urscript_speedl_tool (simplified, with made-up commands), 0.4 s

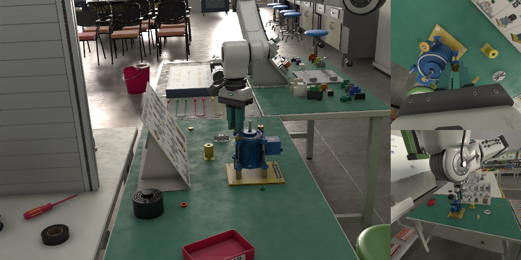R 101 482 1281, 0 100 0, -76 0 65, 19. Base. Camera 1369, -2 36 93, 100 5 0

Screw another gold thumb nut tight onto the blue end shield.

speedl(in_tool([0.000, 0.000, 0.000, 0.00, 0.00, 2.09]), a=5)
rq_move(221)
set_base([0.000, 0.000, 0.000])
